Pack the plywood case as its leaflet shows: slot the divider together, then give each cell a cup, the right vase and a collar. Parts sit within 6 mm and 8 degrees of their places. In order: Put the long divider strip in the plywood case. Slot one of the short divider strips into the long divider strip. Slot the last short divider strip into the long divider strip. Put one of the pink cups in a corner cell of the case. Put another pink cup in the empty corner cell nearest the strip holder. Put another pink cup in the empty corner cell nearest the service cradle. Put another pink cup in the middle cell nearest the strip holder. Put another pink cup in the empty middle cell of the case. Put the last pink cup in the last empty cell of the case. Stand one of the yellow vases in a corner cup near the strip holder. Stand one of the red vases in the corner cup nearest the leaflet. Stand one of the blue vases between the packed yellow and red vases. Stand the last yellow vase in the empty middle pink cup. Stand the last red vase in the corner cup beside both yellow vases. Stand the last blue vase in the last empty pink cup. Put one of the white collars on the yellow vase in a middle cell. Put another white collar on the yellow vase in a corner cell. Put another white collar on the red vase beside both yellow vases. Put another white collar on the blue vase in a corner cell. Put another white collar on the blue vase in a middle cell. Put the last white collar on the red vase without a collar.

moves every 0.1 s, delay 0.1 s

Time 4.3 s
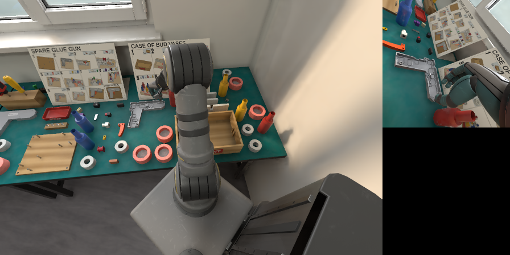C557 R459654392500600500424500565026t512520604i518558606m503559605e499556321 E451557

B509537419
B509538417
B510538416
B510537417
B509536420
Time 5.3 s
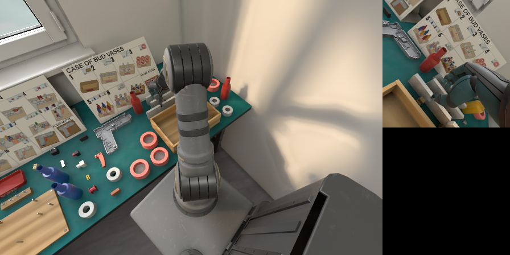C557 R459654392500600500424500565026t512520604i518558606m503559605e499556321 E451557

B505521455
B503516465
B502512475
B502507484
hold
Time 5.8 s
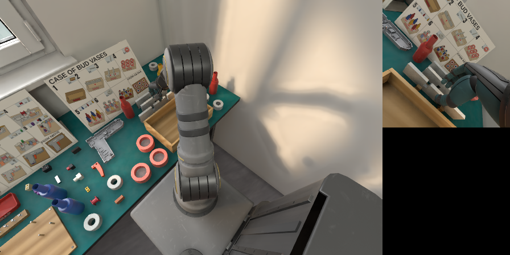C557 R459654392500600500424500565026t512520604i518558606m503559605e499556322 E451557

hold
hold
hold
hold
E509500
E533500
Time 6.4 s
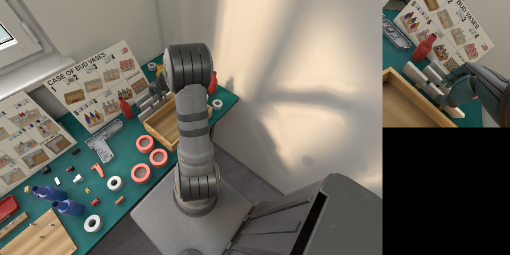C557 R460654392500600500425500566026t512520604i518558606m503559605e499556321 E452557

E566500
E599500
E624500
E635500
E631500
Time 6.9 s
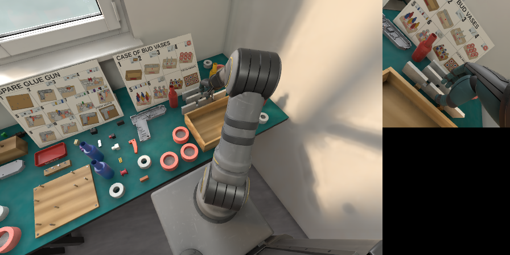C557 R540654393500600500465500594026t512520604i518558606m503559605e541556312 E480557

E612500
E580500
hold
hold
hold
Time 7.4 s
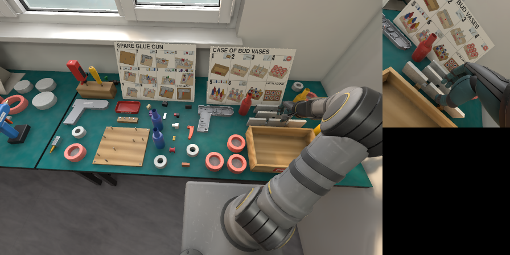C557 R601654364500600500506500600026t512520604i518558606m503559605e569556289 E504557

hold
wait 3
R506507507
R512515514
R518523521
R520527524
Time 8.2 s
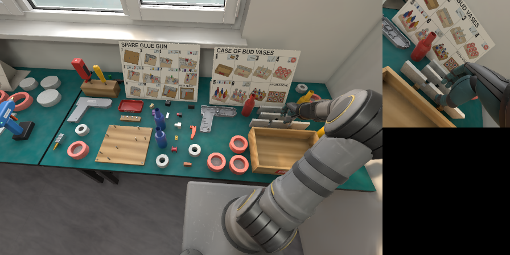C557 R605657366500600500506500600026t512520604i518558606m503559605e573560293 E504557

R519526523
R516522520
R511514512
hold
hold
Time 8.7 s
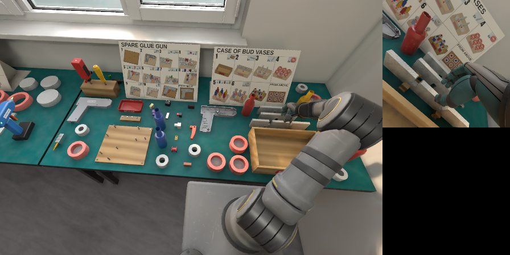C557 R611667374500600500506500600026t512520604i518558606m503559605e578569299 E504557

R500499501
hold
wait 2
R500500500500501500500
R500505500
R500514500
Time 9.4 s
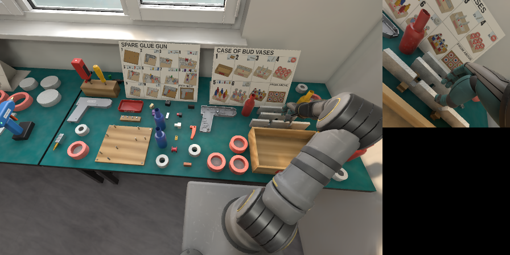C557 R611667374500600500507500600026t512520604i518558606m503559605e578569299 E504557

R500521500
R501523500
R500520501
R500518500
R500513500
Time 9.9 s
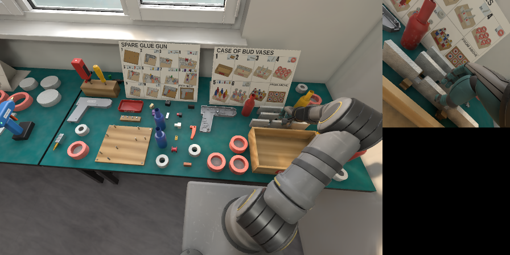C557 R611675374500600500507500600026t512520604i518558606m503559605e582574300 E504557

R500508500
hold
hold
Rt500505500i500494500m500495500
hold
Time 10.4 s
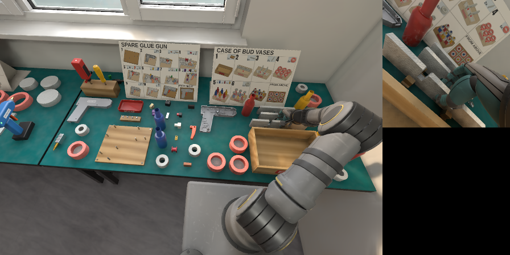C557 R611678374500600500507500600026t512520604i518558606m503559605e584576300 E504557

Ri500494499
Rt500504500i500493499m500495500
Rt500503500i500494500m500495500
Rt500503500m500495500
Ri500497500m500495500
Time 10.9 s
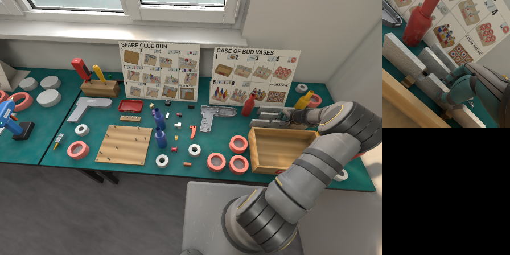C557 R611678374500600500507500600011t513526604i518549606m504551605e584576300 E504557

Rt500499500i500500499m500495500
Rm500497500
Rt500505499i500496499m500500499
Rt501511497i500493498m500500498
Rt501514496i499492498m500498498
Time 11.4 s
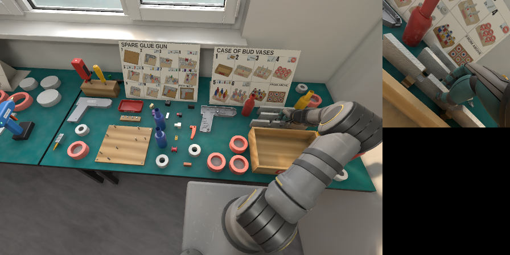C557 R611678374500600500507500600009t513526605i518547605m503548605e584576300 E504557

Rt501512497
Ri499492497
Rt501510497
hold
hold
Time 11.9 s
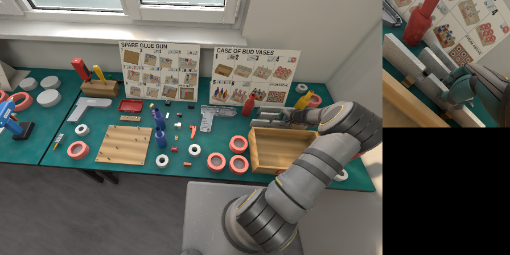C557 R611678374500600500507500600008t512527604i518547605m503548605e584576300 E504557

R500487500
R500473500
R500456500
R500447497
R499450483
